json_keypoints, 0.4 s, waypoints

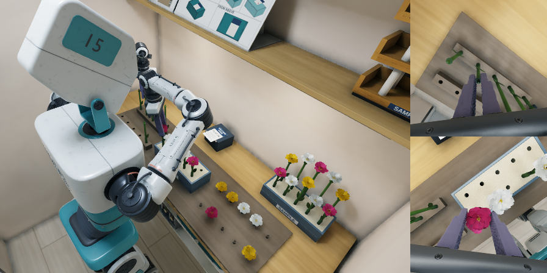R 380 112 191, 12 -13 -98, -74 -68 0, 45. L 481 410 170, 0 0 -100, 67 -74 0, 11. Base. Camera -105 -582 945, 55 49 -68, 72 -69 9
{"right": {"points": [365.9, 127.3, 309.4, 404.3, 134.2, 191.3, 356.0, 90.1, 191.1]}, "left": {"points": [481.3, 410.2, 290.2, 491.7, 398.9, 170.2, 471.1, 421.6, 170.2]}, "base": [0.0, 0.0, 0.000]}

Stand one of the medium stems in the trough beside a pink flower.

{"right": {"points": [366.0, 126.5, 295.5, 400.3, 129.7, 177.3, 359.4, 92.7, 177.3]}, "left": {"points": [480.7, 410.8, 307.7, 490.4, 400.4, 187.7, 472.1, 420.5, 187.6]}, "base": [-0.6, 0.0, 0.000]}
